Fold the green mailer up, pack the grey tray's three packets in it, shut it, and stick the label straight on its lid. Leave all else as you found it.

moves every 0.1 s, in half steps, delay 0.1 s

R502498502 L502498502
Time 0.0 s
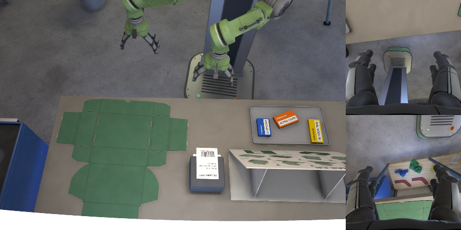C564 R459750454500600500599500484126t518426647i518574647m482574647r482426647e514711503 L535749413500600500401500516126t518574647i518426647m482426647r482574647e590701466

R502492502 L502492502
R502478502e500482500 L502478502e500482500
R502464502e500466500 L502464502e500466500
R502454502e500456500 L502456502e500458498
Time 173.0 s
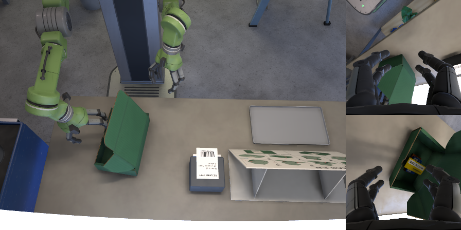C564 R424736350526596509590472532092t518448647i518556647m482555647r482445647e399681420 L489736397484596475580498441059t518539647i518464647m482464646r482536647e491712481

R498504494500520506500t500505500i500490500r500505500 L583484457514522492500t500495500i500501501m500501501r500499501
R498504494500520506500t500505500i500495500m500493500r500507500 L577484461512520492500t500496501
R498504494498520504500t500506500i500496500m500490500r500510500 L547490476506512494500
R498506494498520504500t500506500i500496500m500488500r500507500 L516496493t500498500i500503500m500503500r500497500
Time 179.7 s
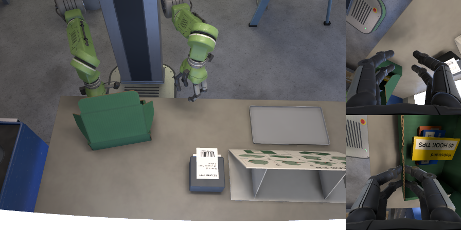C564 R425759384502599486517486402000t518493645i518505646m482505646r482493645e398702465 L509732387487598488569500427040t518528647i518472647m482472646r482528647e496699463

R511500528500528500500e499502516
R511498526500526500500e499502516
R505498518500516500500e498500510
Ri500465474r500534477e500500502
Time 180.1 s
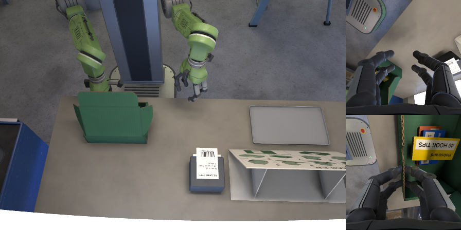C564 R427759389499599486498486401000t518493645i518505646m482505646r482493645e398702469 L509732387487598488569500427040t518528647i518472647m482472646r482528647e496699463

hold
hold
R500498502t500517490i500472482m500473483r500527484 L458508491486498500500i500501500r500499500
Rt500506497i500490495m500490495r500510495 L415518481472494503500t500496499i500506499m500505499r500494499
Rt500499500i500501500m500501500r500499500 L399520479466492503500t500499500i500501500m500501500r500499500
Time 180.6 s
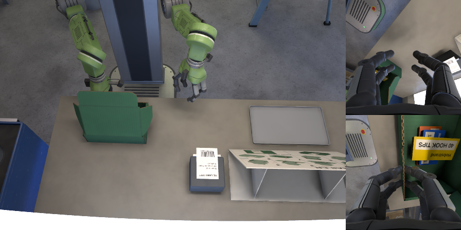C564 R428759390499599486497486401000t518493645i518505646m482505646r482493645e398702469 L506733386487598484569497428040t518528647i518472647m482472646r482528647e495702464

R500496502 L401516477466492505500e482542553
R500496502t500499500 L415506473474494505500
R500494502t500501499 L431496468482496505500
R500480502t500497499i500502499m500502499r500498499 L447488462
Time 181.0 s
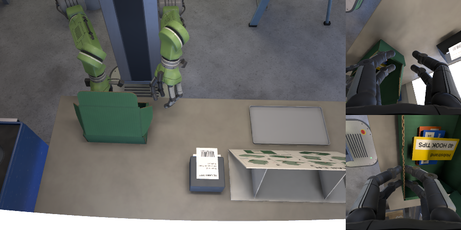C564 R428759390499599486497486401001t518491645i518508646m482508646r482490646e398702469 L485736380487592463573484434037t518527646i518474647m482473646r482526647e491712473

R500462502t500497500i500504500m500504500r500498500 L457486461
R500444502500498500500t500490501i500512500m500512500r500491500 L461482461
R498438504500494500500t500486502i500516501m500516501r500486501 L463482465
R492454506498484504500t500486501i500515500m500515500r500486500 L477488479
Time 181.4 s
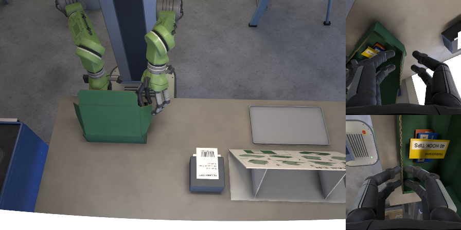C564 R428752390499599486498486401010t518487645i518512646m482512646r482488646e398699469 L475734371486590459574482435037t518527647i518474647m482473646r482526647e490711466

R486476508496474508500t500492500m500510500r500490500 L492494494
R484488509496468510500t500497500m500505500r500495500
R484494509496466510500i500502500
R486494508496464510500
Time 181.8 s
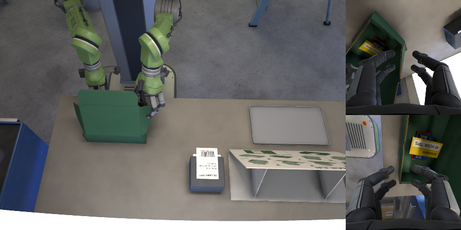C564 R425745391497599483516484403037t518474646i518526646m482526646r482474646e397698471 L472732368486590459574482435037t518527647i518474647m482473646r482526647e489710462

R486494510496464510500
R484494511494464510500
R484496509494466510500
R484496509496466508500
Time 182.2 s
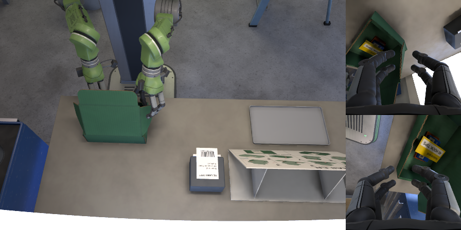C564 R422744393495598479543483411038t518473646i518527646m482527646r482474646e395700475 L472732368486590459574482435037t518527647i518474647m482473646r482526647e489710462

R484494511496464510500
R484494511494464510500
R484494511494466510500
R484494509496466510500
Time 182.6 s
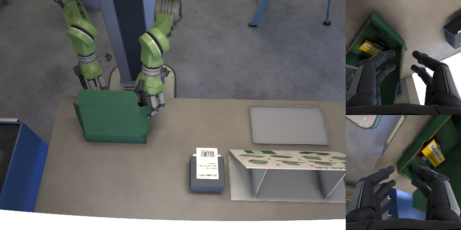C564 R419743394495596474566484427038t518473646i518527646m482527646r482474646e393702479 L472732368486590459574482435037t518527647i518474647m482473646r482526647e489710462

R484494509496466510500
R486494508496466508500
R486494508496468508500
R490496508496480506500
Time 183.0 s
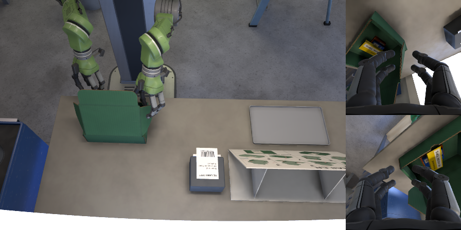C564 R415741396495595470584487447038t518473646i518527646m482527646r482474646e392703484 L472732368486590459574482435037t518527647i518474647m482473646r482526647e489710462

hold
hold
hold
hold
hold
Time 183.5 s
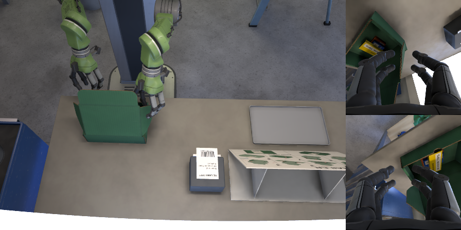C564 R414741396495595468588489455038t518473646i518527646m482527646r482474646e391704485 L472732368486590459574482435037t518527647i518474647m482473646r482526647e489710462

R502500502
hold
hold
hold
R494496504498484504500
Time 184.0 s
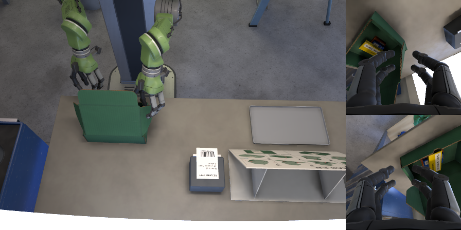C564 R414741396495595468588489455038t518473646i518527646m482527646r482474646e391704485 L472732368486590459574482435037t518527647i518474647m482473646r482526647e489710462

R486494508496470508500
R484494511496466510500
R484494509496464510500
R484494503494464508500
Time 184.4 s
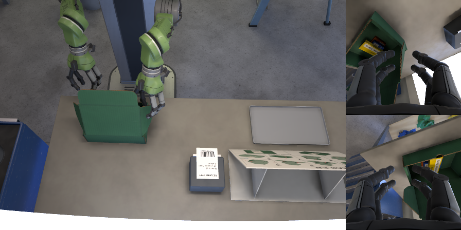C564 R412740397497594465597494475038t518473646i518527646m482527646r482474646e390704488 L472732368486590459574482435037t518527647i518474647m482473646r482526647e489710462

R482494499494464508500
R482496497496466510500
R482494493496466510500
R482494487494464510500
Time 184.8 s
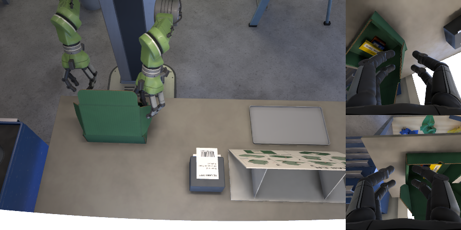C564 R408739397501592462600500502038t518473646i518527646m482527646r482474646e390705491 L472732368486590459574482435037t518527647i518474647m482473646r482526647e489710462

R481494481494464510500
R481494477494466510500
R479494475494466510500
R479494473494464510500
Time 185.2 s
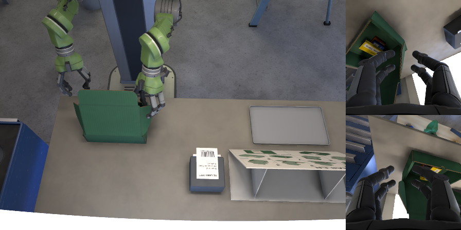C564 R404738392505591459596508528038t518473646i518527646m482527646r482474646e391707490 L472732368486590459574482435037t518527647i518474647m482473646r482526647e489710462

R479494473496464510500
R481494473496466510500
R485494470494468510500
R497490468496476506500e501510464 Le500498500
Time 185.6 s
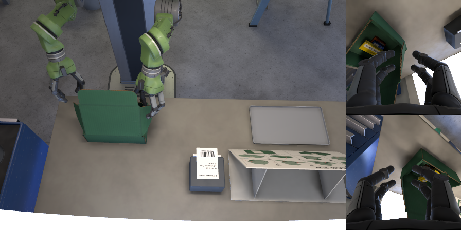C564 R400737385509590458584515552038t518473646i518527646m482527646r482474646e392708484 L472732368486590459574482435037t518527647i518474647m482473646r482526647e489710462

R513486466498486504500
R525486463498494502500
R535484461
R537482461
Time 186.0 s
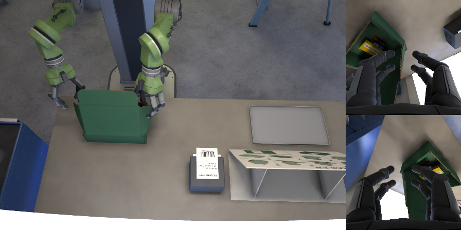C564 R403735377511590458578518560038t518473646i518527646m482527646r482474646e393709475 L472732368486590459574482435037t518527647i518474647m482473646r482526647e489710462

R533484465
R521488479
R508494494
hold
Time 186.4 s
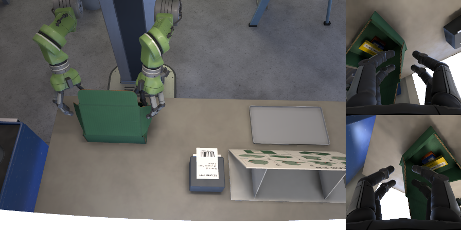C564 R409732370511590458578518559038t518473646i518527646m482527646r482474646e394707467 L472732368486590459574482435037t518527647i518474647m482473646r482526647e489710462

Rt500502500i500498500m500498500r500502500 Lt500497500i500503500m500502500r500497500
Rt500504500i500496500m500496500r500504500 Lt500495500i500505500m500504500r500495500
Rt500504500m500496500 Lm500504500
Rt500504500i500496500m500496500r500504500 Lt500495500i500505500m500504500r500495500
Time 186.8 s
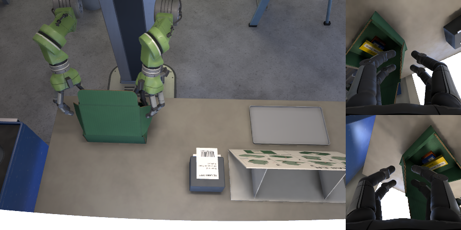C564 R409732370511590458578518559033t518476646i518525646m482525646r482476646e394707467 L472732368486590459574482435031t518523647i518477647m482475646r482523647e489710462

Rt500504500i500496500m500496500r500504500 Lt500495500i500505500m500504500r500495500
Rt500504500i500496500m500496500 Lt500495500i500505500m500504500r500495500
Rt500504500i500496500m500496500r500504500 Lt500495500i500505500m500504500r500495500
Rt500504500i500496500m500496500r500504500 Lt500495500i500505500m500504500r500495500
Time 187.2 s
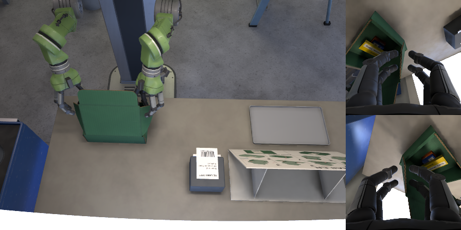C564 R409732370511590458578518559023t518481646i518520646m482520646r482480646e394707467 L472732368486590459574482435020t518517646i518482647m482480646r482518647e489710462

Rt500504500i500496500m500496500 Lt500495500i500505500m500504500r500495500
Rt500504500i500496500m500496500r500504500 Lt500495500i500505500m500504500r500495500
Rt500504500i500496500m500496500r500504500 Lt500495500i500505500m500504500r500495500
Rt500504500i500496500m500496500 Lt500495500i500505500m500504500r500495500
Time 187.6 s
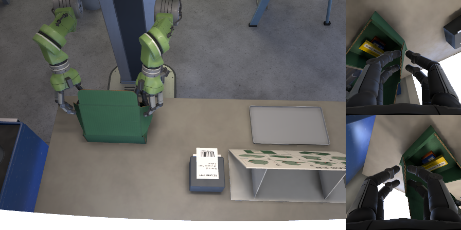C564 R409732370511590458578518559014t518486646i518516646m482516646r482484646e394707467 L472732368486590459574482435008t518511647i518488647m482484646r482512647e489710462

Rt500504500i500496500m500496500r500504500 Lt500495500i500505500m500504500r500495500
Rt500504500i500496500m500496500r500504500 Lt500495500i500505500m500504500r500495500
Rt500504500i500496500m500496500 Lt500501500i500501500m500504500r500495500
Rt500504500i500496500m500496500r500504500 Lt500501500i500500499m500505500
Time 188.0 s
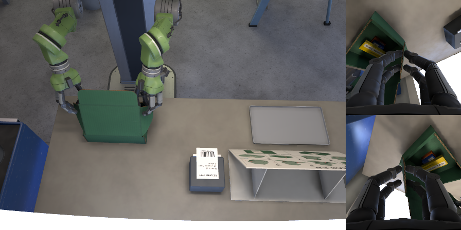C564 R409732370511590458578518559005t518491646i518511646m482511646r482488646e394707467 L472732368486590459574482435000t518507647i518491648m482488647r482507647e489710462

Rt500504500i500496500m500498500r500504500 L500500502t500489494i500516492m500513494r500487493
Rt500499500i500498500m500501500r500504500 Lt500478488i500530483m500526485r500474483
Ri500501500r500504501 Lt500471482i500538474m500536475r500464473
Rt500501499i500498499m500498499r500499500 Lt500473483m500535476r500466475
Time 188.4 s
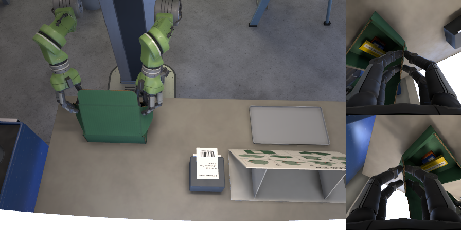C564 R409732370511590458578518559002t518492647i518509647m482511647r482493646e394707467 L472732368486590459574482435000t518506646i518493646m482491646r482504646e489710462

Rt500512495i500484493m500483493r500513493
Rt500522489i500470483m500470483r500527483 Lr500467476
Rt500527483i500463474m500462474r500535475
Rm500464475r500533476
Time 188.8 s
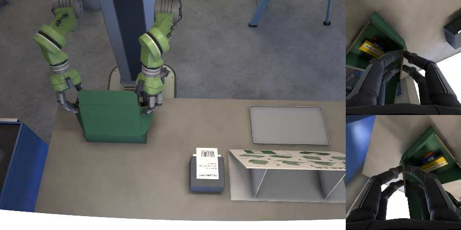C564 R409732370511590458578518559000t518494646i518507646m482508646r482495645e394707467 L472732368486590459574482435000t518505646i518493646m482491646r482503645e489710462

Rr500532477
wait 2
R502496500506514494500 L498496500506486506500
R506494496512526490500 L494494496512474510500
R508492494514530488500 L492494494514470512500
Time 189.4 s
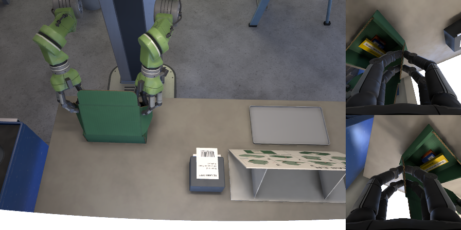C564 R409732370511591460583514554000t518495645i518507646m482508646r482496645e394706466 L471732368486591461579486440000t518505646i518493646m482491646r482503645e489710461

R508492496514530488500 L492494494514470514500
R508492496514530488500 L492492496514470512500
R510492496514530488500 L490492498512468510500
R510494498510532490500 L490494500510468510500
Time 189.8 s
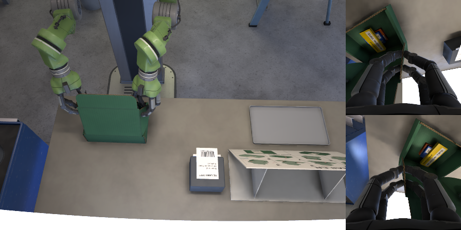C564 R411731368511594467594502535000t518495645i518507646m482508646r482495645e395702460 L470731366487594468591498459000t518505646i518493646m482491645r482503645e488707455

R510496502506534490500 L488496502508468512500
R512498504504534490500 L488498504504466510500
R514498504504532490500 L488498504502466510500
R514498504504532490500 L488498504504468510500
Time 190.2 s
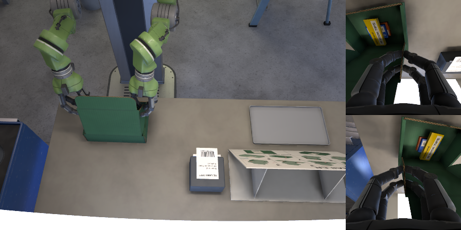C564 R413730368509595469599493510000t518495645i518507646m482507645r482495645e396700459 L468731366488595469598507484000t518505646i518493646m482491645r482504645e487707453

R512500504500532490500 L488500504502470510500
R511510516488520494500 L490508514488480506500
R507520530474506497500 L495518528474492503500
R505524538466500499500t500525484m500466476r500532478 L497524538466500503500
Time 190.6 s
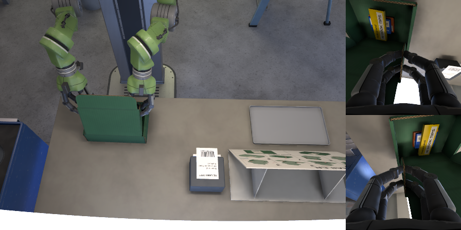C564 R415731370508592462599488491000t518495645i518507646m482507645r482495645e396701462 L466732368490592463599512502000t518505646i518493646m482491645r482504645e486709456

R505528538464498501500 L497528538464502501500
R503530532464498501500 L497530534464502501500
R503534528466498501500 L497532530464502501500
R503536526466498501500 L497536528464504501500
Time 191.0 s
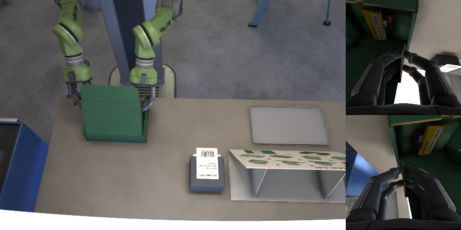C564 R415736376507579439599487495000t518495645i518507646m482507645r482495645e392709483 L467737374489579440599513499000t518505646i518493646m482491645r482504645e490718477

R503538524464496503500 L497538526464504499500
R501540522464496505500 L499538524466504499500
R501536520468496505500 L499536520468506499500
R502524512480496505500 L498524512480504499500
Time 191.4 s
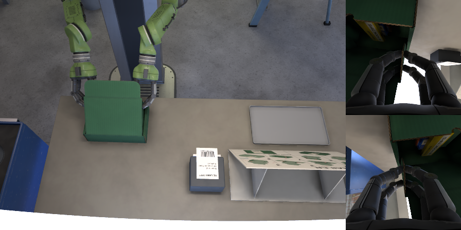C564 R415743381507560420599488499000t518495645i518507646m482507645r482495645e386712501 L467743379488561421599512494000t518505646i518493646m482491645r482504645e497719498

L496510506
hold
R502504500i500463474m500466478r500532480 L498502500500502500500
hold
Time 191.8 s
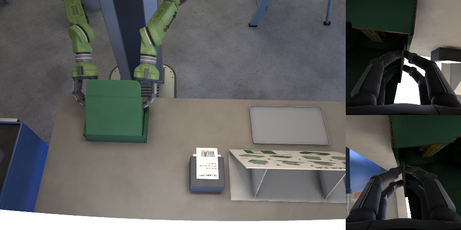C564 R415745381506555417599490501000t518495645i518507646m482507645r482495645e383712505 L467745380488556418599511493000t518505646i518493646m482492645r482504645e499719504

hold
Rt500520489i500471482m500473485r500525486 L498502500500506494500
Rt500507497i500489495m500490496r500509496 L500502500500508490500
R502504500502496502500t500499500i500501500m500501500r500500501 L500502500500506494500
